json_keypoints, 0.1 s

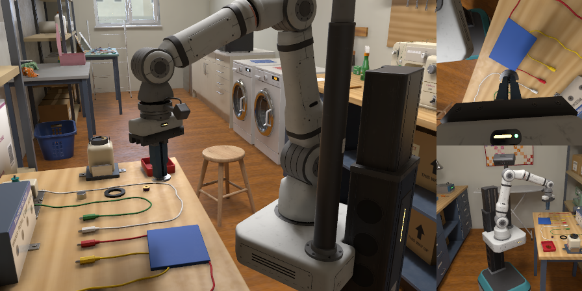R 191 416 158, -1 0 -100, 2 100 0, 4. Base. Camera -424 946 474, 62 -73 -31, -76 -64 -1
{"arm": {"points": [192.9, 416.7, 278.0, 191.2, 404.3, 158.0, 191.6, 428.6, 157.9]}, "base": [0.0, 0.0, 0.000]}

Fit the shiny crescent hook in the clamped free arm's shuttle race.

{"arm": {"points": [245.6, 400.9, 277.8, 241.7, 390.5, 157.9, 247.5, 409.9, 157.7]}}
